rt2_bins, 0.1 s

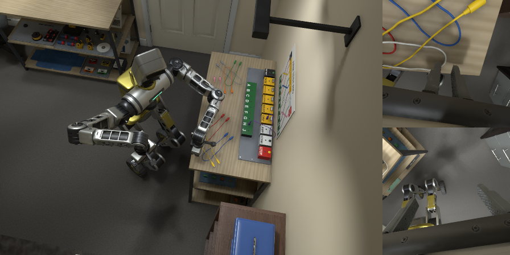R 339 -318 335, 0 0 -100, 0 -100 0, 110. L 429 -18 50, 0 0 -100, 36 -93 0, 20. Base. Camera 836 -627 1634, -30 39 -87, 77 64 3

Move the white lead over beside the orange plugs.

0 128 128 128 128 128 128 0 128 128 120 128 128 131 210 128 128 128
